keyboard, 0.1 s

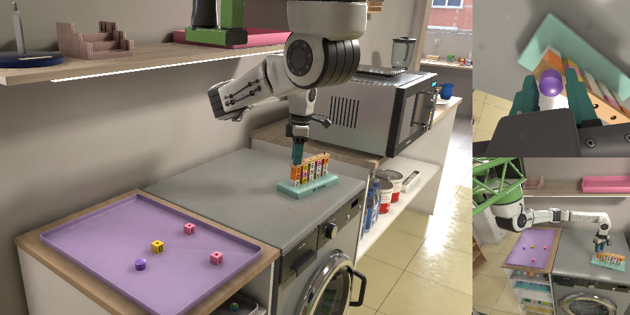R 221 497 1325, -1 100 0, 3 0 100, 33. Base. Camera 624, 1 35 94, 100 -3 0

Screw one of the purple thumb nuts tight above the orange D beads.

> x18
